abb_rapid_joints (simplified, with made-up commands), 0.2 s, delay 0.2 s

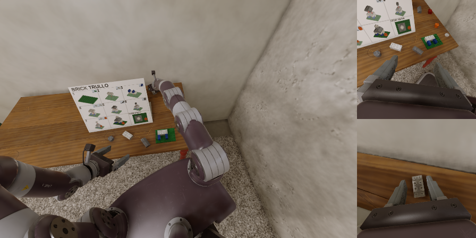R joints 8 87 1 35 27 14 147, 781 -265 54, 71 1 -70, 2 -100 0, 52. L joints 16 -2 41 137 106 47 5, 324 100 187, 43 -61 -66, -82 -58 0, 94. Torso joints 680. Base. Camera 2 -36 784, 48 -28 -83, -51 -86 0
T_ROB_R: MoveAbsJ [8.0,86.9,0.5,34.6,27.3,14.1,147.0], v10, fine, tool0;
T_ROB_R: g_MoveTo 52.2;
T_ROB_L: MoveAbsJ [15.9,-2.1,41.3,136.9,106.0,47.2,4.9], v10, fine, tool0;
T_ROB_L: g_MoveTo 94.0;
Set_torso [679.8];
Set_base [0.0,0.0,0.0];

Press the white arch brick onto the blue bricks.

T_ROB_R: MoveAbsJ [8.0,105.6,-12.3,19.6,16.9,22.5,158.5], v400, fine, tool0;
Set_base [-0.1,0.0,0.0];
